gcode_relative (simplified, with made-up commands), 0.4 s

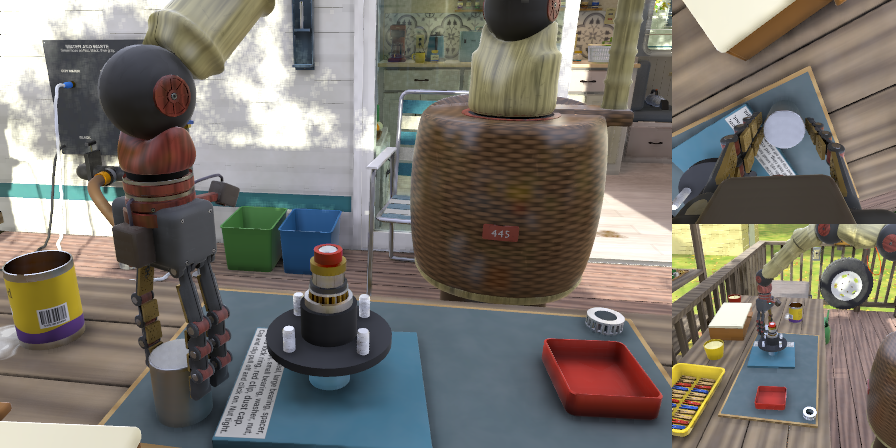R 714 -324 72, 0 0 -100, -28 -96 0, 69. Camera 1137 -26 400, -90 -27 -34, -28 96 -1

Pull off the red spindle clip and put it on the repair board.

G91 G1 X-4.6 Y7.0 Z75.0 A0.0 B0.0 C0.0 S43.3
